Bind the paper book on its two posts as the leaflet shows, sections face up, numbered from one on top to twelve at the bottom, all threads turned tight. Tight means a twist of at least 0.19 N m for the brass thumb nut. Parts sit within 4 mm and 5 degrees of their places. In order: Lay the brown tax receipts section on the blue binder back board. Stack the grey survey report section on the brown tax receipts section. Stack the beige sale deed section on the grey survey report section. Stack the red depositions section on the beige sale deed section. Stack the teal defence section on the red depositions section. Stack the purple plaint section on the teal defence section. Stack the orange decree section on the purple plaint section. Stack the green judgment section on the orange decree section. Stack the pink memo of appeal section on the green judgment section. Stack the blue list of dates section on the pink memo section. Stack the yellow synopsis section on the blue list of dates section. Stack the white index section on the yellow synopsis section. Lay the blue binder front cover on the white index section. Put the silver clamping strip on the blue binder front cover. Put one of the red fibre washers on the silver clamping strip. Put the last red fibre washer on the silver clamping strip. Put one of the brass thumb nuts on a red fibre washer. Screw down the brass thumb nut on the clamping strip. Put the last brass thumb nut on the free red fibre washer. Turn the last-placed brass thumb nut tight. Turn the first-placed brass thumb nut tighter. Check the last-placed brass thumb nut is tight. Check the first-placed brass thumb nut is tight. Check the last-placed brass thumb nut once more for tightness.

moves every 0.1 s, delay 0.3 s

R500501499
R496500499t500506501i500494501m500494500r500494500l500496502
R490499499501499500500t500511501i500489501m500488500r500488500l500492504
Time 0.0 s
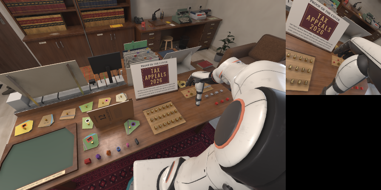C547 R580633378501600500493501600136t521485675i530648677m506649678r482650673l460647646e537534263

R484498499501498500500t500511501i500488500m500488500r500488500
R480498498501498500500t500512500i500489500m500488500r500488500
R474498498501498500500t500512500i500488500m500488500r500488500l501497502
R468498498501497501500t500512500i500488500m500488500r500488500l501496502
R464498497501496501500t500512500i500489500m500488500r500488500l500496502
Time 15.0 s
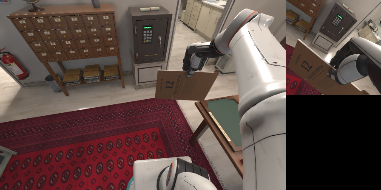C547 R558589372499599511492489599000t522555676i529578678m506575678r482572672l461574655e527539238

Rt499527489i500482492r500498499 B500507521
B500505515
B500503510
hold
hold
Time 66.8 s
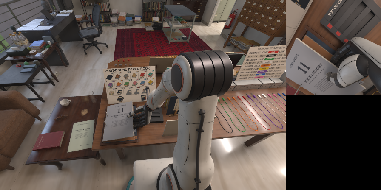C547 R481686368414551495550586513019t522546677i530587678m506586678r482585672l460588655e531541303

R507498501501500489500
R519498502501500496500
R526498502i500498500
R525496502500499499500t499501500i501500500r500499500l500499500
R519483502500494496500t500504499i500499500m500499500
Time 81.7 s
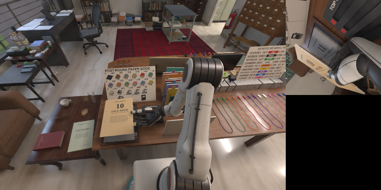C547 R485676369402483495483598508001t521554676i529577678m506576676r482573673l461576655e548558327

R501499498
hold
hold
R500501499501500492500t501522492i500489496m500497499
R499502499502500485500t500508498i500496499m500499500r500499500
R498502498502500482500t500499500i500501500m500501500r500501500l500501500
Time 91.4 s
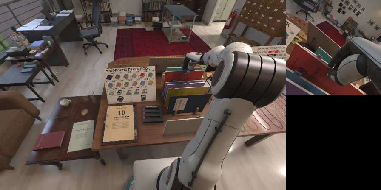C547 R582631434496597524484476596006t522553676i530582679m505580677r483576673l461580655e554541300

R499500499499500499500m500502501
R497504500494500499500
R496507501490500498500
R497505501493500498500
R499501499m500501500
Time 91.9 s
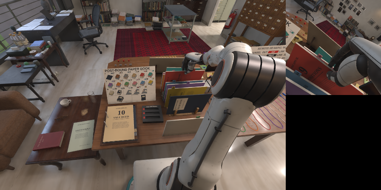C547 R582632434496597522484478596011t522550676i530583679m505582677r483583672l461587655e554541300

R500498498500500500500
Rt500502500i500496499m500497500r500498500l500497500
Rt500504500i500493499m500495500r500495500l500495500
Rl500495500
Rt500501500i500495500m500495500r500495500l500495500
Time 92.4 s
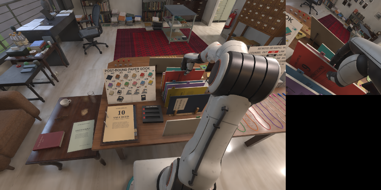C547 R581633434498599514484486598011t521550676i530583679m505583678r483583673l461587655e554542303

Rt500498500i500501500m500495500r500495500l500495500
Rt500501500i500499500m501500500r500495500l500495500
Rt501512497i500494498m501500499r500496500l500496500
Rt502523492i499488495m500497497
Rt503529488i499483493m500494496
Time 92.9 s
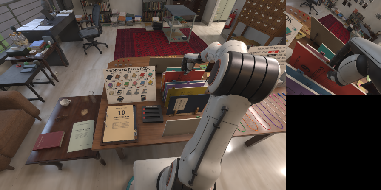C547 R581633434498599514484486598004t521551677i530578678m505575678r483575673l461578655e554542303

Rt503527489m500494497r500495498
Ri498482493l500499500
hold
Rr501495498
R500497499
R499491499
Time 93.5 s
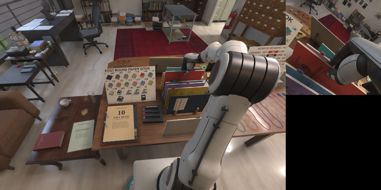C547 R581634434498599514484486598000t522555676i530577678m506576677r482573673l461575655e554542303

R498482499
R493468498
R488455497
R481445497
R476440496
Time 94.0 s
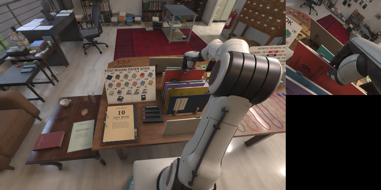C547 R580629434498599514484486598000t522555676i529578678m506575677r482572673l461574655e553542302

R473439496498501500500
R471440496496503500500
R470448494491507500500t502526490
R469456491485512499500
R465469486481516500500
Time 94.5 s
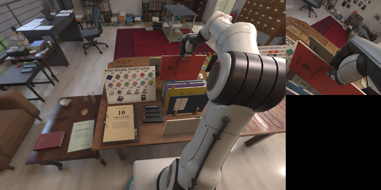C547 R568599433498599512485487598000t522555676i529578678m506575676r482571673l461574655e548538295

R461482480480517501500
R460497475479517502500
R461510472479517504500
R464520470478518506500
R467524470478517507500
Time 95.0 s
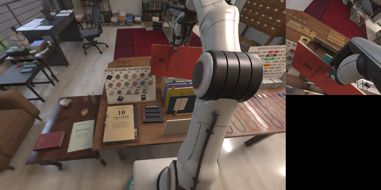C547 R550582424496599484511516598000t522555676i529577678m506575676r482571672l461574655e543540300

R467526470479517509500
R468527469480517510500t501527489m500496499
R469527468481517512500
R469528467481517513500
R470529468482517514500
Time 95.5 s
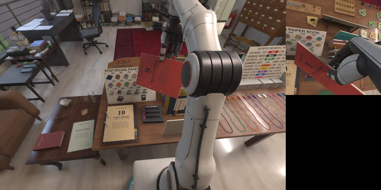C547 R529593407473585455537552577000t522555676i529577678m506575676r482571672l461574655e538542306

R470531468483518515500
R472532469486518516500
R472536469487518517500
R474539472488517518500
R476543474489518519500
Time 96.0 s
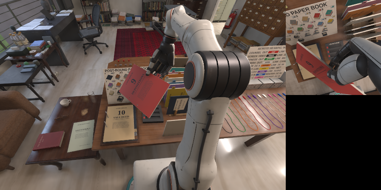C547 R510607389437558448540581542000t521554676i529577678m505575677r482571672l461574655e538540302

R479547477491518519500
R481549479493519519500
R483552481494519520500
R485554484495519520500
R486559487497517516500
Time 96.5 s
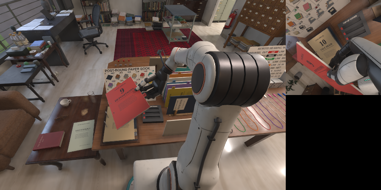C547 R494629377408521466517597515000t521554676i529577678m505575677r482571672l461574655e540538296

R486564490498513512500
R489558492499509507500
R491547494
R494531496499502499500
R497518497
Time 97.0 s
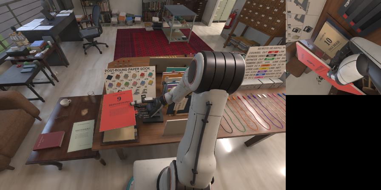C547 R484659371401489491488599508000t521554676i529577678m505575677r482571672l461574655e544545310

R499507498
hold
hold
hold
R502502498502501502500
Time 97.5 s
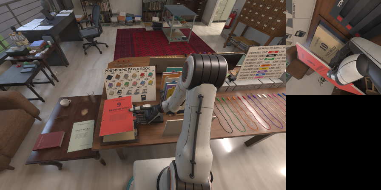C547 R482671370401489494488599508001t521554676i529577678m505574677r482571672l461574655e545553321

R504505497503502504500
R504505497
R502504499
R500504499
R500505499
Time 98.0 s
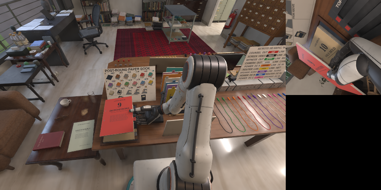C547 R483672370401487495486598511001t521554676i529577678m505574677r482571672l461574655e545554323

R499504499t500529488m501497499r500498499
R499503499
R500501498
R502500498
R503500499
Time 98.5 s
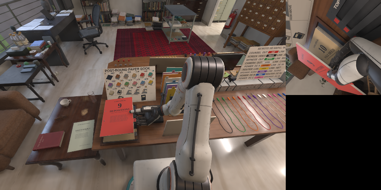C547 R483675370401486495486598511000t521554676i529577678m506575677r482571672l461574655e546556325

R504500500
R502500501
R501500501
R501500500
R501500498
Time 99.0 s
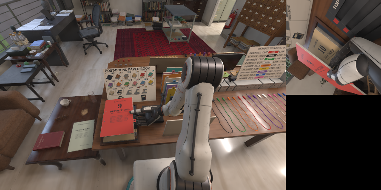C547 R483676370401487495486598511001t521554676i529577678m506575677r482571672l461574655e546556326

hold
hold
hold
R500501499501500493500t500515495i500491497m500498499r501499500
R499503499502500485500t500499500i500499500m500499500r500499500
R498503498502500482500i500501500m500501500r500501500l500501500
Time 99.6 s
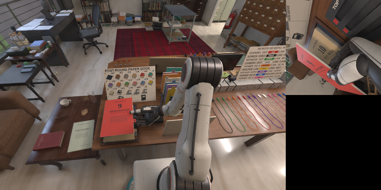C547 R483677370401486495486598511001t521554676i529577678m506575677r482571672l461574655e546557326

R498504498501500482500
R497504499501500482500l500501500
R496504499502500481500l500501500
R495504498502500481500t500495500i500506500m500507500r500508500l500508500
R495505498501499481500t500498500i500504499m500506500r500511501
